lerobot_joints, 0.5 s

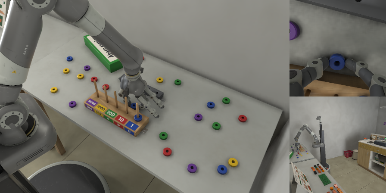R joints -3 29 -14 117 2 41 34, 525 -77 24, 0 0 -100, 42 -91 0, 33, tips 0 -30 176, 30 125 157, 0 26 178, -30 125 157. Torso joints 694. Base. Camera 94 -692 880, 43 53 -73, 77 -64 -2
{"j1.pos": -2.7, "j2.pos": 29.0, "j3.pos": -14.3, "j4.pos": 117.3, "j5.pos": 1.7, "j6.pos": 41.0, "j7.pos": 34.5, "grip.pos": 21, "thumb_x.pos": 0.0, "thumb_y.pos": -30.5, "thumb_z.pos": 176.2, "index_x.pos": 30.3, "index_y.pos": 124.6, "index_z.pos": 156.9, "middle_x.pos": 0.0, "middle_y.pos": 25.5, "middle_z.pos": 178.1, "ring_x.pos": -30.3, "ring_y.pos": 124.6, "ring_z.pos": 156.9, "t1.pos": 694.2, "forward.pos": 0.0, "left.pos": 0.0, "turn_left.pos": 0.0}

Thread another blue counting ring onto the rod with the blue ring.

{"j1.pos": -3.0, "j2.pos": 28.5, "j3.pos": -14.6, "j4.pos": 117.4, "j5.pos": 1.3, "j6.pos": 41.3, "j7.pos": 34.7, "grip.pos": 9, "thumb_x.pos": 0.0, "thumb_y.pos": -11.7, "thumb_z.pos": 169.9, "index_x.pos": 30.3, "index_y.pos": 113.6, "index_z.pos": 165.5, "middle_x.pos": 0.0, "middle_y.pos": -1.7, "middle_z.pos": 167.8, "ring_x.pos": -30.3, "ring_y.pos": 113.6, "ring_z.pos": 165.6, "t1.pos": 694.0, "forward.pos": 0.0, "left.pos": 0.0, "turn_left.pos": 0.0}
